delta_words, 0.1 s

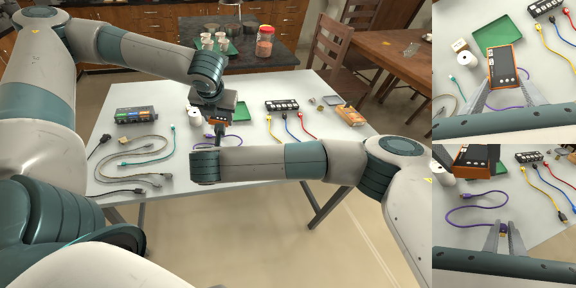R 52 520 424, 28 71 65, 92 0 -40, 19. L 11 436 528, 13 89 45, 96 0 -26, 70. Camera 579, 0 73 69, 100 0 0

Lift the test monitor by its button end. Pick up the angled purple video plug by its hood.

R right 71 up 21 away 29 ccw 8 tipleft 1 close 19 L left 2 up 3 near 31 tipnear 1 cw 20 close 10
